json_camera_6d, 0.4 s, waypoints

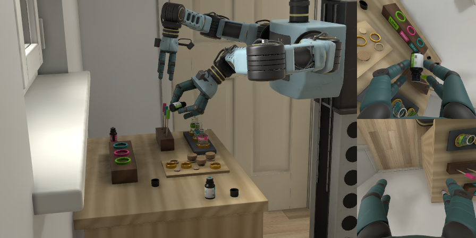R -49 -168 1838, -14 96 25, 7 26 -96, 112, tips 19 -66 131, 19 66 131, -19 66 131, -19 -66 131. L 5 -38 1545, -75 66 9, -59 -72 37, 21, tips 19 19 130, 19 -19 131, -19 -29 131, -19 29 131. Base. Camera 522, -3 -96 -26
{"right": {"position": [-0.049, -0.168, 1.838], "rotation": [0.988, 0.118, 0.100, 0.066, 0.260, -0.963], "gripper": 0.112, "thumb": [0.019, -0.066, 0.131], "index": [0.019, 0.066, 0.131], "middle": [-0.019, 0.066, 0.131], "ring": [-0.019, -0.066, 0.131]}, "left": {"position": [0.005, -0.038, 1.545], "rotation": [-0.309, -0.227, -0.924, -0.586, -0.719, 0.373], "gripper": 0.021, "thumb": [0.019, 0.019, 0.130], "index": [0.019, -0.019, 0.131], "middle": [-0.019, -0.029, 0.131], "ring": [-0.019, 0.029, 0.131]}, "base": [0.000, 0.000, 0.000]}

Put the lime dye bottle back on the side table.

{"right": {"position": [-0.049, -0.168, 1.838], "rotation": [0.988, 0.118, 0.100, 0.066, 0.262, -0.963], "gripper": 0.112, "thumb": [0.019, -0.066, 0.131], "index": [0.019, 0.066, 0.131], "middle": [-0.019, 0.066, 0.131], "ring": [-0.019, -0.066, 0.131]}, "left": {"position": [-0.011, -0.017, 1.474], "rotation": [0.161, 0.156, -0.975, -0.670, -0.708, -0.224], "gripper": 0.007, "thumb": [0.019, 0.013, 0.128], "index": [0.019, -0.009, 0.128], "middle": [-0.019, -0.029, 0.131], "ring": [-0.019, 0.029, 0.131]}, "base": [0.000, 0.000, 0.000]}
